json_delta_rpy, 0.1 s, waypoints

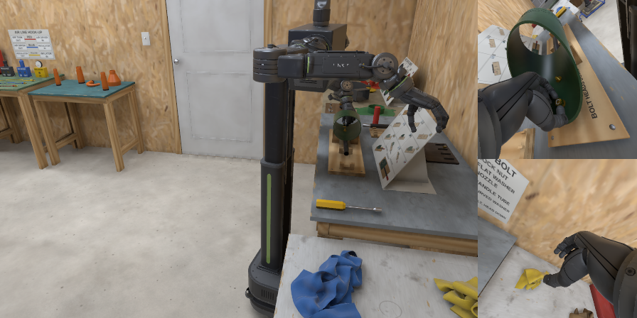R 460 -436 1252, 21 0 -98, 98 1 21, 45, tips 12 11 105, 18 67 105, 3 68 105, -11 68 102, -23 70 92. L 130 345 943, 0 -1 -100, -49 87 -1, 8, tips 15 -24 90, 15 -54 91, 5 -36 60, -8 -33 52, -18 -34 47. Base. Camera 408 -1439 1595, -41 80 -43, 90 44 -3

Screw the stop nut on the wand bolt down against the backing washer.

{"right": {"position": {"x": -0.7, "y": -2.0, "z": -0.3}, "grip": 0.54, "thumb": {"thumb_x": 0.0, "thumb_y": -0.9, "thumb_z": 0.0}, "middle": {"middle_x": 0.0, "middle_y": -0.1, "middle_z": 0.0}, "ring": {"ring_x": 0.0, "ring_y": -0.2, "ring_z": 0.0}, "little": {"little_x": 0.0, "little_y": 1.0, "little_z": 0.0}}, "left": {"position": {"x": -0.7, "y": -0.5, "z": -0.2}, "rotation": {"roll": 0.1, "pitch": 0.0, "yaw": 18.3}, "grip": 0.03, "thumb": {"thumb_x": 0.1, "thumb_y": -4.9, "thumb_z": -0.1}, "index": {"index_x": 1.1, "index_y": 4.1, "index_z": 0.0}, "middle": {"middle_x": 0.0, "middle_y": -0.6, "middle_z": 1.6}, "ring": {"ring_x": -1.0, "ring_y": -0.5, "ring_z": 2.8}, "little": {"little_x": 0.8, "little_y": 1.0, "little_z": 2.5}}, "base": {"forward": 1.0, "left": 0.3, "turn_left": 0.0}}
